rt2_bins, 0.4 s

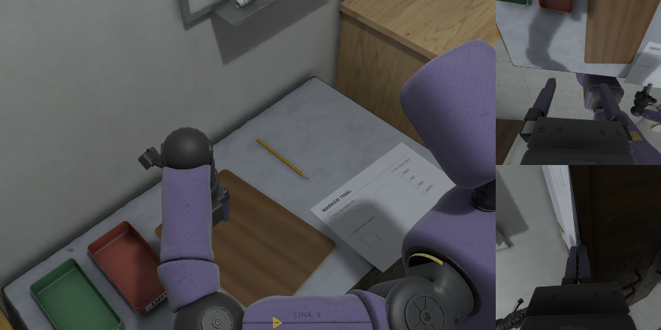R 230 -181 14, 94 -5 -34, -34 2 -94, 2. L 399 241 279, 0 0 -100, 0 -100 0, 68. Camera -9 461 972, 50 -39 -77, -66 -75 -6

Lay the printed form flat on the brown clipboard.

0 150 121 143 128 133 146 255 128 128 128 128 128 128 0
